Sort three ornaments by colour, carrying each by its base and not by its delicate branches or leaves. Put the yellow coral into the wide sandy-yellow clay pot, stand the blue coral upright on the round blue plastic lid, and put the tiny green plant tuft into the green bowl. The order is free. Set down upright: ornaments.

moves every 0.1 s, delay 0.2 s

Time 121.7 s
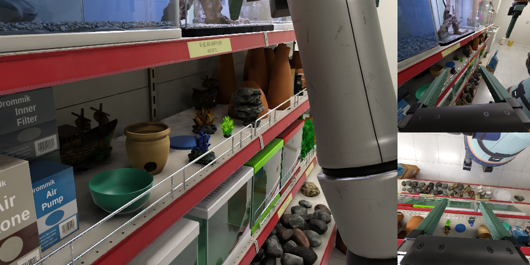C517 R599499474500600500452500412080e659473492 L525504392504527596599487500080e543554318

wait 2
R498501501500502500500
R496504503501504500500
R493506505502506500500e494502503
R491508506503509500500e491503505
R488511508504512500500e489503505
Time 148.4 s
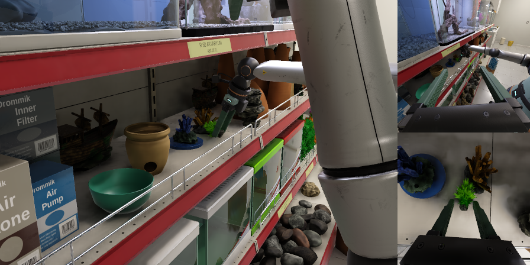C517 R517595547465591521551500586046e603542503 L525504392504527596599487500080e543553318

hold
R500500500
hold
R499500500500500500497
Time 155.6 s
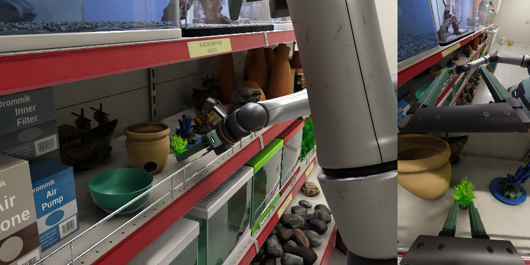C517 R489591492427556539547500588022e599550495 L525504392504527596599487500080e543553318

R485483518500486500500
R484491520500483502500
R484498519501482503500
R486504518501483505500
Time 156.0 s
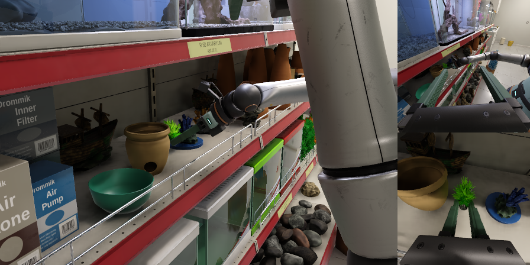C517 R483584499421556524529501596022e600546499 L525504392504527596599487500080e543553318

R488507516501484506500
R491511514502487507500
R493512510502490507500
R496515506501494505500
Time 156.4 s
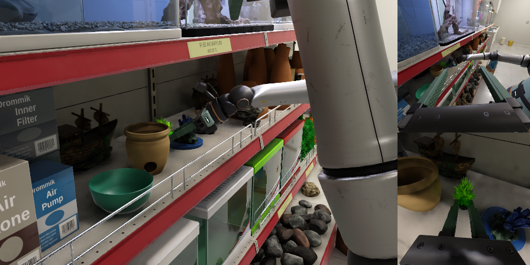C517 R477586506413548506507501600022e601551498 L525504392504527596599487500080e543553318

R499516502501498504500
R500516500
R500514501500500501500
R500509500
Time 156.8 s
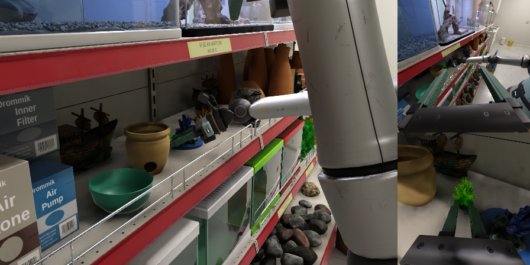C517 R476593508410543501502500600022e600556496 L525504392504527596599487500080e543553318

R500504499
hold
hold
R500502500
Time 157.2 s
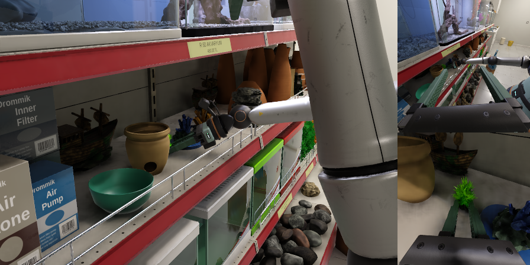C517 R476595508409542501502500600022e600558494 L525503392504527596599487500080e543553318

R500503500
hold
hold
R500503500500500499518
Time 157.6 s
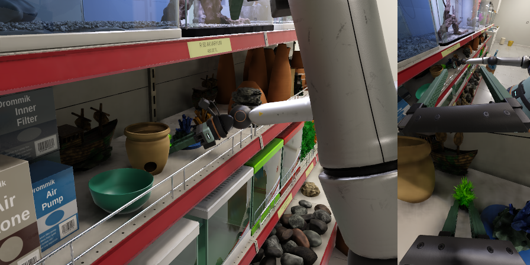C517 R476595508409542501502500600022e600558494 L525503392504527596599487500080e543553318

hold
hold
hold
hold
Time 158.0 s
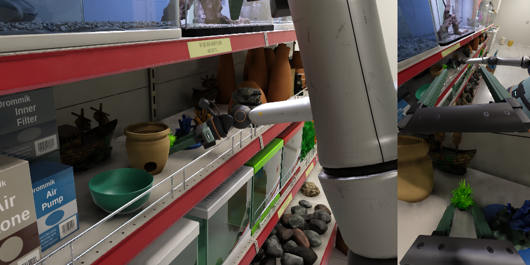C517 R476596509409542502502500600039e600558494 L525504392504527596599487500080e543553318

hold
hold
R499502497500499499497
R499501499500499497500
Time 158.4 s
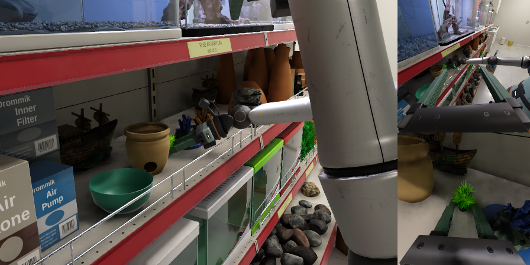C517 R476596509409542502502500600040e600558494 L525503392504527596599487500080e543553318

R498500501500500496497
R499500502500500497500
R500500501500500499497
hold
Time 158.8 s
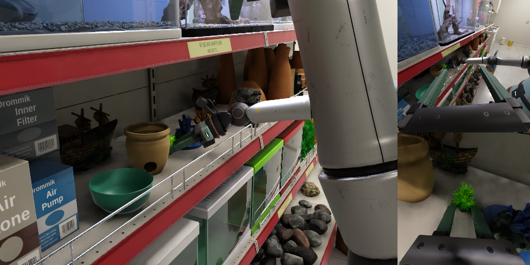C517 R476596509411546501501501600034e598557492 L525504392504527596599487500080e543553318

R500500500500500500497
hold
R500500500500500500497
R500499500
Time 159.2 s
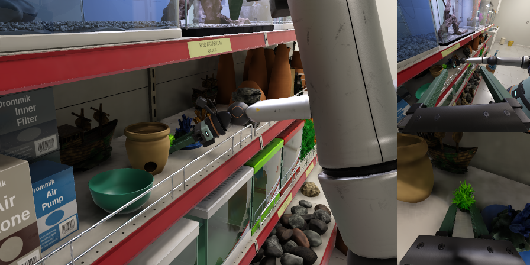C517 R476596509411546501501501600029e598556491 L525504392504527596599487500080e543553318

R500493500501500500497
R500487499500501499500
R502481497500502499497
R504480495500503498500
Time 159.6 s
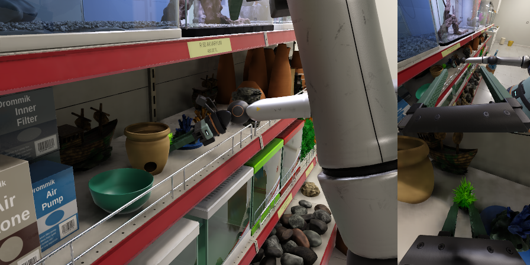C517 R476593509412547501502500600023e598555493 L525504392504527596599487500080e543553318

R507484492499506497500
R509488488499509496500e505488512
R510490487499510496500e504490508
R512491484498513496500e501488504
